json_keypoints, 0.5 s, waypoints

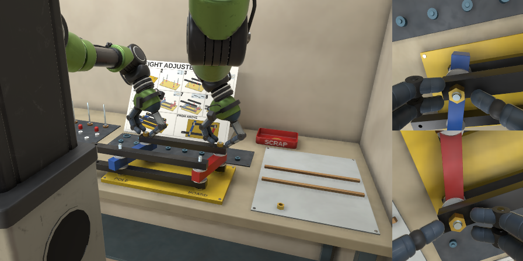R 548 -129 95, 1 8 -100, 23 97 8, 28, tips 0 -23 129, 12 22 131, -12 22 131. L 549 110 95, 2 8 -100, -29 -95 -8, 28, tips 0 23 129, 12 -22 131, -12 -22 131. Base. Camera -316 -300 496, 89 25 -38, 28 -96 2
{"right": {"points": [546.2, -138.4, 215.1, 542.4, -152.4, 93.6, 553.5, -106.0, 97.3], "thumb": [0.0, -23.1, 129.4], "index": [11.5, 22.0, 131.0], "middle": [-11.5, 21.5, 130.9]}, "left": {"points": [547.0, 100.9, 214.9, 542.5, 87.4, 93.4, 556.4, 132.9, 97.2], "thumb": [0.0, 23.0, 129.5], "index": [11.5, -21.7, 130.5], "middle": [-11.5, -21.8, 130.7]}, "base": [0.0, 0.0, 0.000]}

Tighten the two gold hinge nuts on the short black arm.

{"right": {"points": [553.1, -134.7, 214.5, 564.2, -144.6, 93.1, 528.8, -112.7, 96.6], "thumb": [0.0, -23.0, 129.4], "index": [11.5, 22.1, 130.9], "middle": [-11.5, 22.4, 130.8]}, "left": {"points": [553.8, 104.8, 214.0, 564.2, 94.3, 92.5, 531.0, 128.8, 96.2], "thumb": [0.0, 23.4, 129.5], "index": [11.5, -21.7, 130.4], "middle": [-11.5, -22.5, 130.6]}, "base": [-0.2, 0.0, 0.000]}
